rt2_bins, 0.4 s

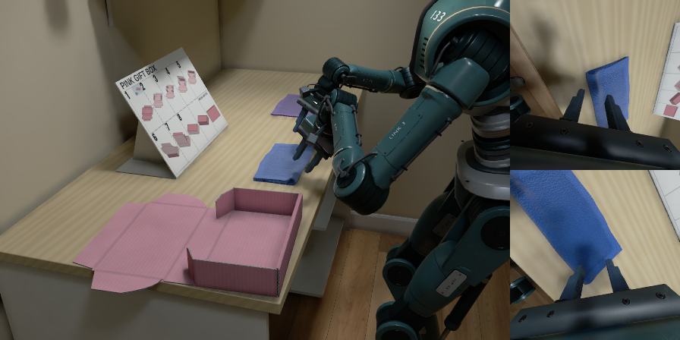R 453 -174 864, 42 9 -90, 86 -37 36, 40. L 409 18 861, 46 -17 -87, 78 -39 49, 38. Base. Camera 151 1225 1441, 28 -85 -44, -95 -30 -2

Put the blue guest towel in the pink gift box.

0 148 130 133 138 157 87 151 125 126 132 155 136 88 156 128 128 128
